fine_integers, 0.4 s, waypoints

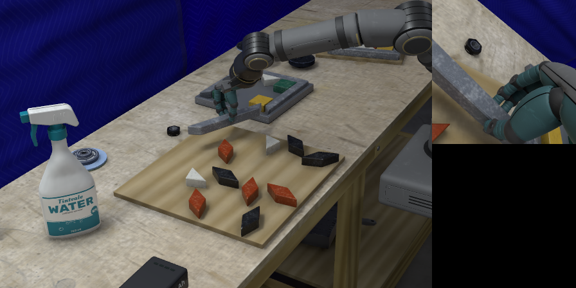R 516 274 75, 0 0 -100, 92 -40 0, 17, tips 13 24 104, 20 53 105, 5 53 105. Base. Camera -273 1466 802, 50 -72 -49, -83 -55 -4
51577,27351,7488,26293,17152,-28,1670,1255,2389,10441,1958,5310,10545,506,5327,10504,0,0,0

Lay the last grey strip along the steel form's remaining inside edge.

53341,24061,8019,22096,22302,48,188,1543,4703,9578,1796,4101,10140,459,4231,10010,1,-17,0
